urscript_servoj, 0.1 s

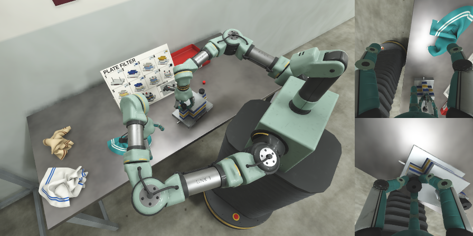R joints 103 2 -101 84 -107 98 -30, 481 70 126, 1 0 -100, -16 -99 0, 25, tips 0 -20 146, 19 9 146, -17 11 146. L joints 108 62 -91 105 -123 127 21, 448 362 209, 0 0 -100, 93 38 0, 142, tips 0 82 147, 71 -41 147, -71 -41 147. Torso joints 350. Base. Camera 83 548 913, 39 -41 -82, -77 -63 -5
servoj([1.7926, 0.0330, -1.7572, 1.4735, -1.8611, 1.7025, -0.5282]) # right
rq_move(210) # right
set_thumb([0.000, -0.020, 0.146]) # right
set_index([0.019, 0.009, 0.146]) # right
set_middle([-0.017, 0.011, 0.146]) # right
servoj([1.8902, 1.0877, -1.5969, 1.8343, -2.1501, 2.2195, 0.3650]) # left
rq_move(0) # left
set_thumb([0.000, 0.082, 0.147]) # left
set_index([0.071, -0.041, 0.147]) # left
set_middle([-0.071, -0.041, 0.147]) # left
set_torso([0.350])
set_base([0.000, 0.000, 0.0000])

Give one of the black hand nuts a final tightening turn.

servoj([1.7904, 0.0334, -1.7523, 1.4723, -1.8665, 1.7116, -0.4453]) # right
rq_move(217) # right
set_thumb([0.000, 0.011, 0.127]) # right
set_index([-0.022, -0.005, 0.116]) # right
set_middle([0.017, -0.015, 0.115]) # right
set_base([0.000, 0.000, -0.0005])
